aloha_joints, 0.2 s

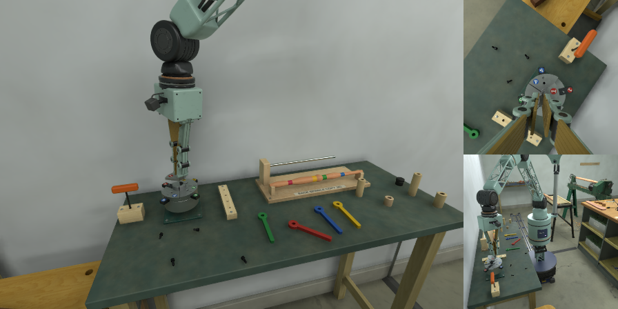R joints 37 37 87 1 49 -65, 737 -526 1025, 10 -5 -99, 44 -89 9, 9. Torso joints 75. Base. Camera 699 93 1325, -17 -90 -40, -98 21 -4
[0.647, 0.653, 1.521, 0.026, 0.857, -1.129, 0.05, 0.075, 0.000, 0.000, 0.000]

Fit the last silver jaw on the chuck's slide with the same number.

[0.649, 0.742, 1.328, 0.006, 1.066, -1.345, 0.00, 0.075, 0.000, 0.000, 0.000]
